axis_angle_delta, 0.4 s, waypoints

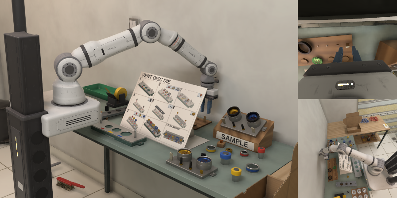R 685 -293 73, -1 0 -100, 9 -100 0, 28. Base. Camera -839 -1476 740, 65 69 -30, 73 -68 2

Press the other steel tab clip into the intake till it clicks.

position: 0.0 -0.1 -1.3
base: 0.0 0.0 0.0
